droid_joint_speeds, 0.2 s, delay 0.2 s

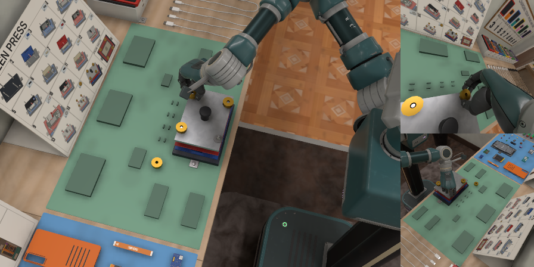R joints 118 43 -114 116 -108 89 -71, 525 -152 88, -1 0 -100, 80 -60 -1, 19, tips 11 29 124, 24 63 125, 6 62 124, -10 41 59, -21 40 54. Torso joints 590. Base. Camera 351 498 1051, 11 -48 -87, -97 -26 2

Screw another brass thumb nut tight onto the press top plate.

[0.12, -0.55, -0.38, -0.82, 1.12, 0.35, 1.41, 0.94, -0.004, -0.033, 0.015, 0.001, 0.017, 0.006, 0.001, 0.016, 0.006, 0.000, 0.000, 0.000, 0.000, 0.000, 0.000, -0.004, 0.000, 0.000, 0.00]
